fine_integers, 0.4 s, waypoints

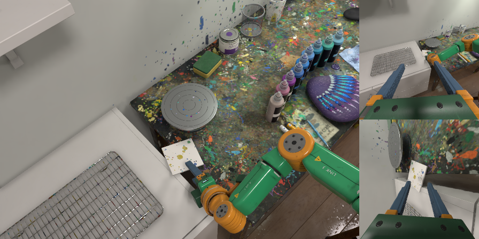R 426 -383 52, 40 -68 -61, -33 51 -79, 45. L 353 -65 329, 40 -78 -48, -88 -47 3, 80. Camera 368 -42 868, 11 -53 -84, -99 -7 -9
42643,-38292,5204,-7186,25304,-12570,4517,35305,-6493,32908,19874,-11743,11604,8000

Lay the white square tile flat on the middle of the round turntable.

44916,-41721,2069,-7208,25296,-12553,4517,35262,-6500,32919,19866,-11740,11612,8000
